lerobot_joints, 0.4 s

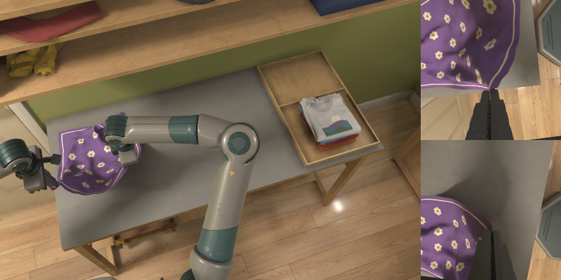R joints 132 33 -112 110 -64 79 -21, 551 -145 1064, 13 1 -99, -99 1 -13, 3. L joints 124 32 -99 108 113 -89 -16, 547 123 1082, 13 0 -99, -99 1 -13, 2. Torso joints 594. Base. Camera -59 -235 2191, 47 -14 -87, -30 -95 -1
{"right_j1.pos": 132.0, "right_j2.pos": 32.8, "right_j3.pos": -112.4, "right_j4.pos": 109.7, "right_j5.pos": -63.6, "right_j6.pos": 78.7, "right_j7.pos": -20.8, "right_grip.pos": 2, "left_j1.pos": 124.1, "left_j2.pos": 32.1, "left_j3.pos": -98.5, "left_j4.pos": 108.2, "left_j5.pos": 112.7, "left_j6.pos": -88.6, "left_j7.pos": -16.4, "left_grip.pos": 2, "t1.pos": 594.3, "forward.pos": 0.0, "left.pos": 0.0, "turn_left.pos": 0.0}

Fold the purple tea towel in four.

{"right_j1.pos": 139.0, "right_j2.pos": 33.6, "right_j3.pos": -109.3, "right_j4.pos": 110.1, "right_j5.pos": -54.6, "right_j6.pos": 85.0, "right_j7.pos": -20.7, "right_grip.pos": 0, "left_j1.pos": 130.8, "left_j2.pos": 32.1, "left_j3.pos": -95.4, "left_j4.pos": 107.4, "left_j5.pos": 122.1, "left_j6.pos": -94.1, "left_j7.pos": -15.5, "left_grip.pos": 3, "t1.pos": 594.5, "forward.pos": 0.0, "left.pos": 0.0, "turn_left.pos": 0.0}
